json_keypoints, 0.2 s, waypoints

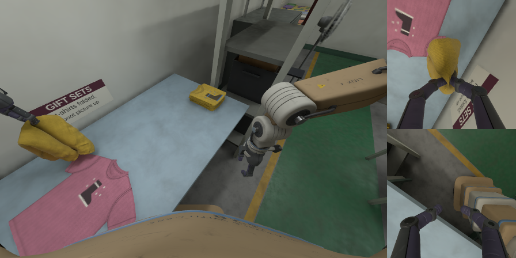R 294 -190 132, 0 0 -100, -100 -1 0, 36, tips 0 -26 146, 0 26 147. L 397 590 272, 13 12 -99, 17 98 14, 0, tips 0 2 145, 0 -14 144. Base. Head 0 52. Camera 93 2 619, 61 0 -79, 0 -100 0
{"right": {"points": [293.5, -189.7, 251.5, 321.6, -189.6, 131.6, 266.0, -189.9, 131.4], "thumb": [0.0, -26.3, 146.2], "index": [0.0, 25.9, 146.8]}, "left": {"points": [381.9, 575.9, 389.8, 398.7, 599.8, 273.0, 395.3, 580.3, 270.2], "thumb": [0.0, 2.2, 145.1], "index": [0.0, -14.4, 144.4]}, "base": [0.0, 0.0, 0.000], "head": [0.002, 0.908]}

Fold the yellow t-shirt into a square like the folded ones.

{"right": {"points": [292.5, -189.1, 251.9, 320.9, -189.2, 132.0, 264.9, -189.5, 131.8], "thumb": [0.0, -26.5, 146.2], "index": [0.0, 26.2, 147.0]}, "left": {"points": [380.6, 575.9, 390.1, 397.3, 599.8, 273.3, 394.0, 580.3, 270.5], "thumb": [0.0, -20.5, 130.2], "index": [0.0, 18.0, 127.0]}, "base": [2.6, -1.3, -0.003]}
